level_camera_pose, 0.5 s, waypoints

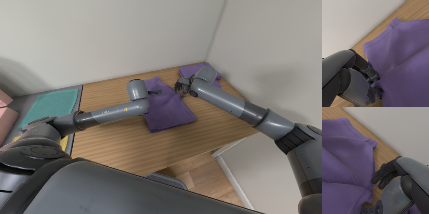R 120 471 480, -8 100 3, -39 -6 92, 50, tips 17 14 123, 27 80 124, 6 80 124, -16 80 121. L -107 469 414, -1 100 4, 30 4 -95, 2, tips 16 -41 122, 25 -59 124, 6 -60 124, -13 -53 121. Base. Head 14 52. Camera 519, 0 79 61, 100 0 0
R530618370492600503461494592050t500500500i500500500m500500500r500500500 L473617353499600504530504405002t500500500i500500500m500500500r500500500 B500500500 E500500

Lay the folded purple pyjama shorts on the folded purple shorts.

R524618370492600503461494592062t500494500i501506500m500506500r499506500 L473617353499600504530504405000t506467482i498522490m500511495r500499500
